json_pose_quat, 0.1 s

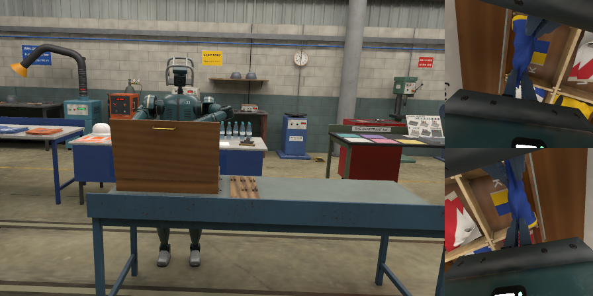R 499 -48 157, 32 11 -94, 95 -8 31, 4. L 512 38 160, 31 -17 -94, -94 8 -33, 11. Base. Camera 2490 272 663, -98 2 -20, 1 100 3
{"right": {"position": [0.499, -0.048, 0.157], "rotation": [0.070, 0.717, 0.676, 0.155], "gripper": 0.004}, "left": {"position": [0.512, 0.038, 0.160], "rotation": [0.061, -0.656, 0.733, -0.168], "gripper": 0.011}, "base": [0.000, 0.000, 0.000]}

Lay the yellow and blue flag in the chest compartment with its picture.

{"right": {"position": [0.515, -0.048, 0.133], "rotation": [0.092, 0.715, 0.670, 0.175], "gripper": 0.005}, "left": {"position": [0.529, 0.038, 0.137], "rotation": [0.079, -0.649, 0.732, -0.192], "gripper": 0.008}}
